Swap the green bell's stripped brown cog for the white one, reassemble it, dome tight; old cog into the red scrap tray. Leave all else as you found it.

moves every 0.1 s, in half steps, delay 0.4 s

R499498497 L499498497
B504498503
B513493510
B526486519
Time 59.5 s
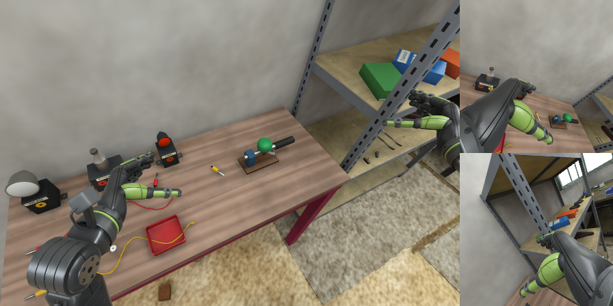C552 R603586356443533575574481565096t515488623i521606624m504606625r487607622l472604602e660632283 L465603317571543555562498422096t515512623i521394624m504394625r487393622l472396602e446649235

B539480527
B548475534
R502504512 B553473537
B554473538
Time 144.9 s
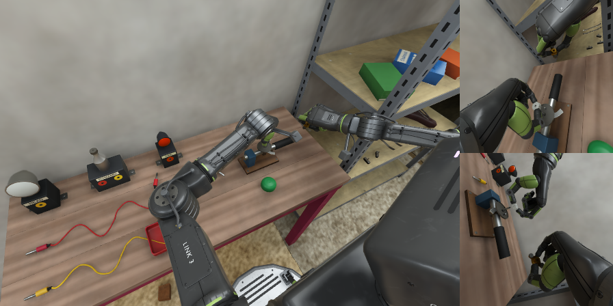C552 R571646402484579560412461528008t517528606i518559608m506544567r490541559l478540554e667604335 L538652386503600508459509409006t518468606i518439608m506455562r490457556l478458551e470615305

hold
hold
hold
L499498497
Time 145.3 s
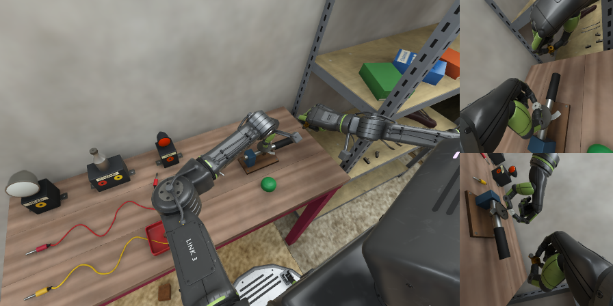C552 R571646402484578560412461528008t517528606i518559608m506544567r490541559l478540554e667604335 L538656387503600507459508409006t518468606i518439608m506455562r490457556l478458551e472613307

hold
L497498497
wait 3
L500498496
L500502496
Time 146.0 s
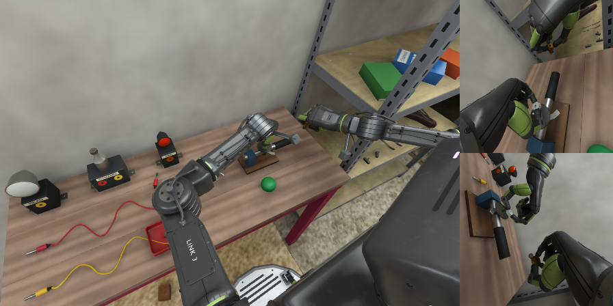C552 R571646402484579560412461528008t517528606i518559608m506544567r490541559l478540554e667604335 L538657387503600507459508409006t518468606i518439608m506455562r490457556l478458551e472614306

L497506497
L499508497
L499508497
L499508497
L499508497
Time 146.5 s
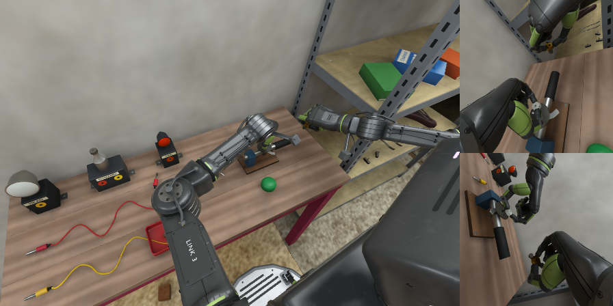C552 R571646402484579560412461528008t517528606i518559608m506544567r490541559l478540554e667604335 L538658387504600507459508409006t518468606i518439608m506455562r490457556l478458551e472614306

L499512497
L499508497
hold
hold
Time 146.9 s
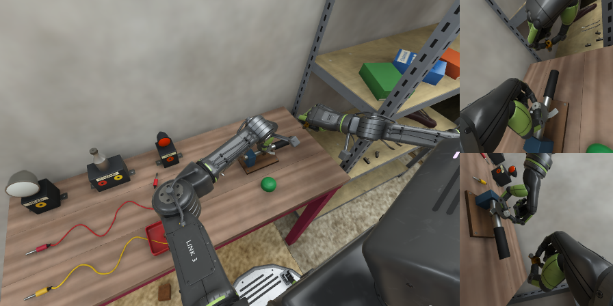C552 R571646402484579560412461528008t517528606i518559608m506544567r490541559l478540554e667604335 L538660387504600507459508409006t518468606i518439608m506455562r490457556l478458551e472616306

Lt500498499i501504498
Lt500501500i500501500
Lt500502500i500498500
Lt500505500i500496500
Lt499507502i499493500m500501503r500501502l500501501
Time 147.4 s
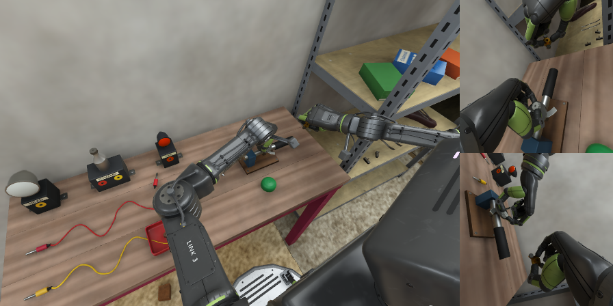C552 R571646402484578560412461528008t517528606i518559608m506544567r490541559l478540554e667604335 L538661387504600507459508409006t518468606i518439608m506455562r490457556l478458551e472617306

Lt499504500i499493500m500501506r501503503l500500503
Li499496500r500501505l501502504
L500500496t500501500i500499500m500499505r500501503l501502506
L500494496t500501500i500501500m500499505r500500502
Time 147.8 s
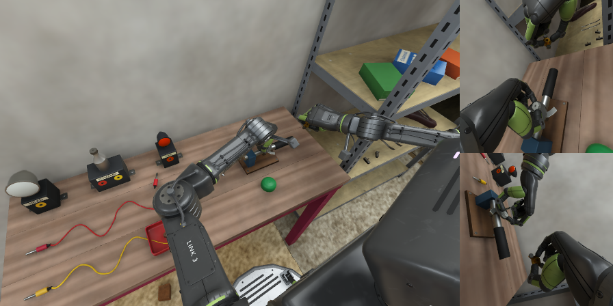C552 R571646402484578560412461528008t517528606i518559608m506544567r490541559l478540554e667604335 L538662387504600507459508409011t518471606i518436608m506455563r490457556l478458551e472617306

L500484496m500500504r500499504l500501504
L501470498m500501505r500500504
L501458498m500501503
R495496496497502501500 L496458494502500501500
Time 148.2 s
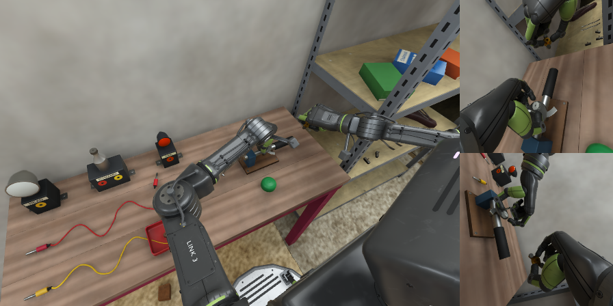C552 R571646402484579560412461528008t517528606i518559608m506544567r490541559l478540554e667604335 L538661387503600507459508409016t517474606i517431608m506455568r490459560l479460555e472617306

R486492492492506503500 L485466488506500500500r500501501
R467490485483514506500 L466476478514498503500
R446488479471522508500 L447476466522498504500r500500501
R427490471461528511500 L426476454530500505500r500500501e414502440
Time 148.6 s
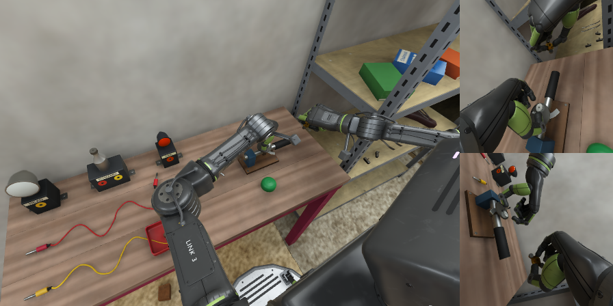C552 R571646402484579560412461528008t517528606i518559608m506544567r490541559l478540554e667604335 L538655387503600508459508409016t517474606i517432608m506456574r490459565l478461559e471613306

R416494467455536510500 L409478441535500505500
R411498465451542509500 L401482435538500507500
R409504464450544506500 L400488433538500507500
R416512467452542502500 L405494437536500506500
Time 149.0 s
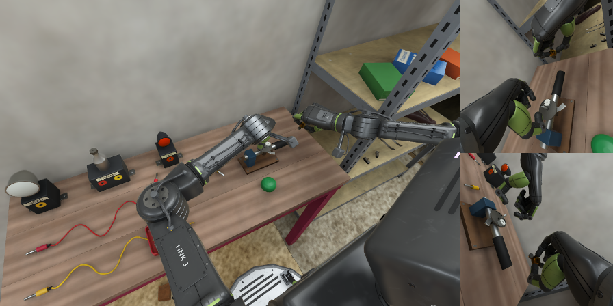C552 R564645399486585551417462541008t517528606i518559608m506544567r490541559l478540554e663600341 L532650383501598517459516410016t517474606i517432608m506456574r490460565l478461559e463613302

R429518472457538500500 L414496445533500504500
R448518479468530500500 L433498456526500506500
R468514488478520500500 L456498470516500504500
R485510494489510500500 L479498483508500501500
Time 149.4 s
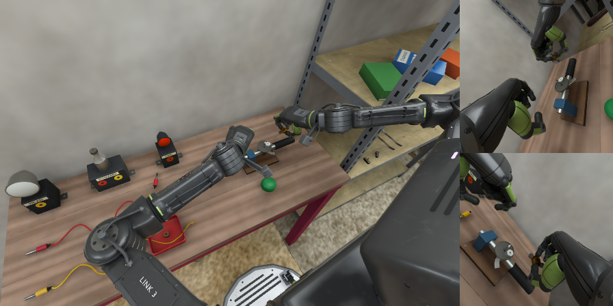C552 R546646391490597522436477573008t517528606i518559608m506544567r490541559l478540554e642588359 L511646371497590544459539418016t517474606i517432608m506456574r490460566l478461559e443618281

hold
R501500498500500500500 L501498498502500501500
hold
hold
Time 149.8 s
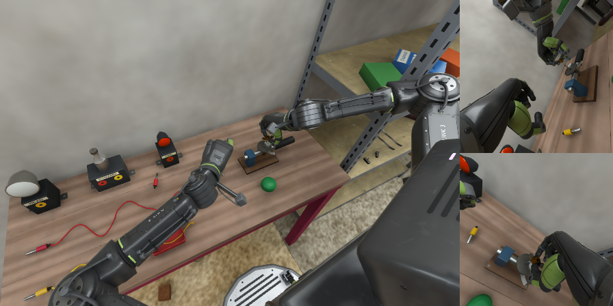C552 R534650386493600498455498589008t517528606i518559608m506544567r490541559l478540554e625585366 L496646363494580560457552426016t517474606i517432608m506456574r490460566l478461559e434624261

hold
hold
R502496501
hold
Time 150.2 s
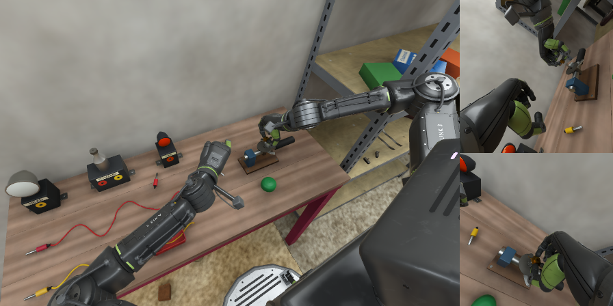C552 R534651386493600497456500590008t517528606i518559608m506544567r490541559l478540554e623585366 L495646362494579562457554427016t517474606i517432608m506456574r490460566l478461559e434625259

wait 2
R501500498
R500502500501500503500
R500504500503500503500
R502504501505500504500
R502506501505500504500
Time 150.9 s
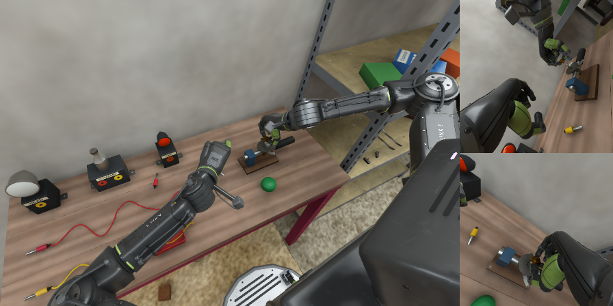C552 R534650386493600497456500590008t517528606i518559608m506544567r490541559l478540554e624585366 L495646362494579562457554427016t517474606i517432608m506456574r490460566l478461559e434625259

R500508500
R501508498
R501510498
R501514498
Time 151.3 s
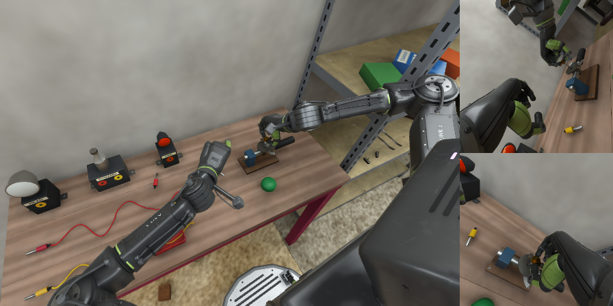C552 R534652387490600499456496590008t517528606i518559608m506544567r490541559l478540554e624586366 L495646362494579562457554427016t517474606i517432608m506456574r490460566l478461559e434625259

R501498498
R501496498
hold
hold
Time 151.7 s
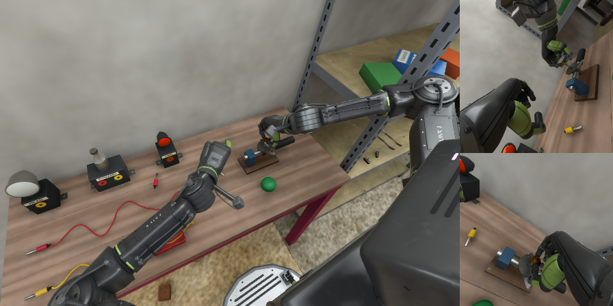C552 R534653387489599500456495590008t517528605i518560608m506544567r490541559l478540554e625587366 L495645362494579562457554427016t517474606i517432608m506456574r490460566l478461559e434625259

hold
hold
hold
R501496498
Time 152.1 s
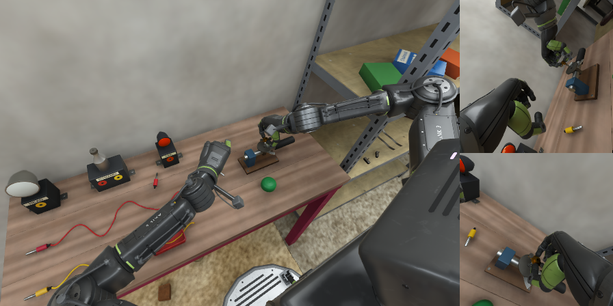C552 R534653387490599500456496590008t517528606i518560608m506544567r490541559l478540554e625587366 L495646362494579562457554427016t517474606i517432608m506456574r490460566l478461559e434625259

R501494496
R500494496502500501500
R500496496
R500502496502500501500
R500508496
R501510498
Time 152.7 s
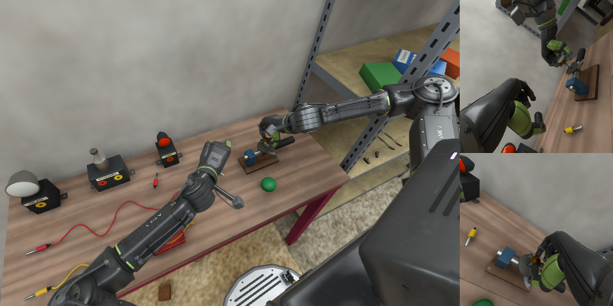C552 R534652387490599500456496590008t517528606i518560608m506544567r490541559l478540554e625587366 L495646362494579562457554427016t517474606i517432608m506456574r490460566l478461559e434625259

R501510498
R501508498
R501510498
R501510498
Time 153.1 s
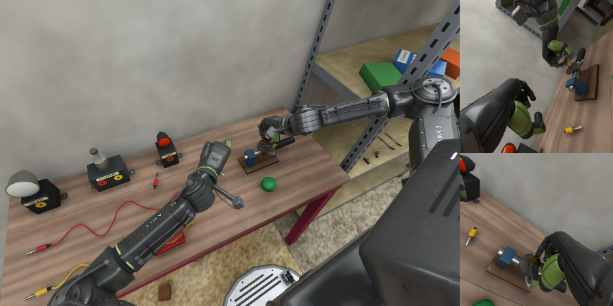C552 R533654386489599501456495590008t517528606i518560608m506544567r490541559l478540554e625588367 L495646362494579562457554427016t517474606i517432608m506456574r490460566l478461559e434625259

R501510498
R501508498
R501506498
R501506498
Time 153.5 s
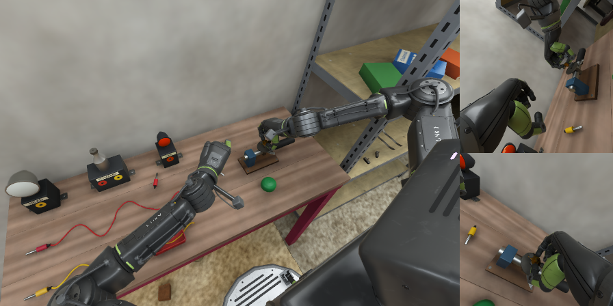C552 R533656386489599501456495590008t517528606i518560608m506544567r490541559l478540554e624589367 L495646362494579562457554427016t517474606i517432608m506456574r490460566l478461559e434625259

R501506498
hold
hold
Rt499501500i500497499
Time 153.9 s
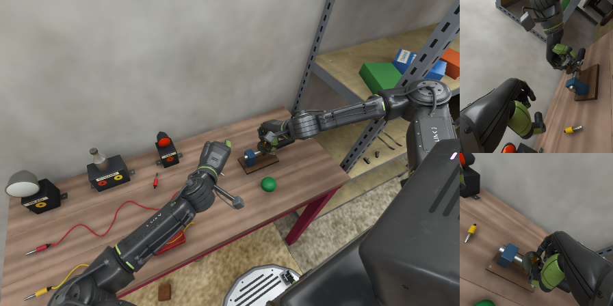C552 R533658386489599501456495590008t517528606i518560608m506544567r490541559l478540554e624590367 L495646362494579562457554427016t517474606i517432608m506456574r490460566l478461559e434625259

Rt499500500i500499500
Rt500498500i500502500
R501502498t500495501i500504500
Rt500492502i499511500m500500501r500500501l500500501
Rt500495500i499511499m500500504r500500503l500500502
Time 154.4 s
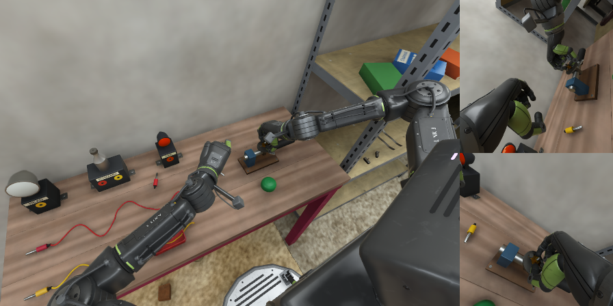C552 R533659386489599501456494590008t517528606i518560608m506544567r490541559l478540554e624591367 L495646362494579562457554427016t517474606i517432608m506456574r490460566l478461559e434625259

Rt500500499i499506499m500500505r500500504l500500503
Ri499501500m500500505
R501492498r500500502
R501486498t500501500m500500502r500500502l500500502
